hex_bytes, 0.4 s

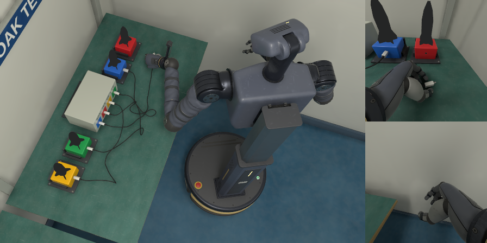R 411 1492 1082, -60 76 24, 37 1 93, 23, tips 15 21 125, 15 73 125, 6 44 74, -10 40 66, -21 40 59. L -73 1620 1098, 3 77 64, 100 0 -6, 14, tips 15 -26 124, 15 -66 125, 6 -43 74, -10 -40 66, -22 -39 60. Base. Camera 1635, 5 91 40, 100 -5 0

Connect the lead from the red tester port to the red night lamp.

800800800800800800C2C8008008008008008008008008008008008008008008007E1803821800800800FFF8146FE7B88228DD7B58028037D78017FB7D380A8007DA800800800
